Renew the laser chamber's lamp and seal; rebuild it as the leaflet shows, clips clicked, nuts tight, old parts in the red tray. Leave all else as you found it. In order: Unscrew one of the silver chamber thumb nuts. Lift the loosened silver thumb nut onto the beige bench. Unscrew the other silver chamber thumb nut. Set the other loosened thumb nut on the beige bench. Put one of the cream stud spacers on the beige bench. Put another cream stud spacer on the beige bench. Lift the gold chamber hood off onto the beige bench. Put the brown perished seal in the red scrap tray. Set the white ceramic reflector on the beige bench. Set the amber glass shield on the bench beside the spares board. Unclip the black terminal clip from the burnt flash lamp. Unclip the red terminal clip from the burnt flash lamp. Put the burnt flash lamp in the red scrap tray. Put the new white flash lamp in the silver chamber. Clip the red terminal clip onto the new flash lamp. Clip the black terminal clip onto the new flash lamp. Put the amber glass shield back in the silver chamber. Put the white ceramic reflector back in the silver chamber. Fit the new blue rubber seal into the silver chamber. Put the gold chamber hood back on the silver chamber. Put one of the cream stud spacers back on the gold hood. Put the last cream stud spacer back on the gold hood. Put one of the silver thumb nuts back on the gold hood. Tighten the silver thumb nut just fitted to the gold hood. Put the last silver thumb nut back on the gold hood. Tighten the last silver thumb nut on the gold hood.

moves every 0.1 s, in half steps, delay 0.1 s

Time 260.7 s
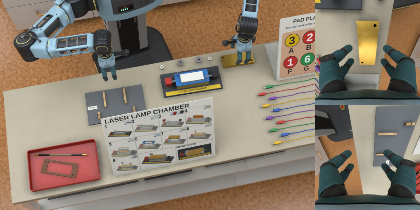C567 R440921470500600500516500401070t519457631i519543631m481543631r481457631e367885477 L579939497500600500482500598067t519542631i519459631m481458631r481542631e585892573

L498550500
L498556500
L498550502
L498536502500500500500
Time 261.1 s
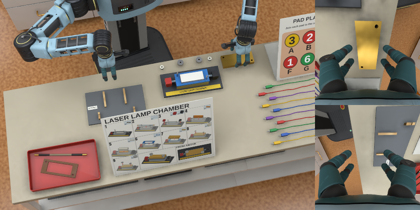C567 R440921470500600500516500401070t519457631i519543631m481543631r481457631e367885477 L579946497500600500482500598067t519542631i519459631m481458631r481542631e585893573

L498522502
L498512502
hold
hold
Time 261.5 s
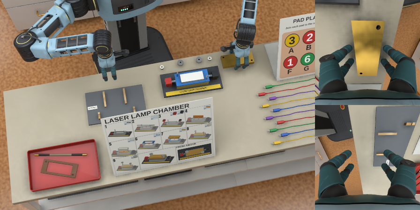C567 R441921470500600500516500401070t519457631i519543631m481543631r481457631e367885477 L579951497500600500482500598067t519542631i519459631m481458631r481542631e585894573

hold
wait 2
Lt500489500i500511500m500511500r500489500
Lt500495500i500507500m500507500r500493500
Lt500496500i500504500m500504500r500496500
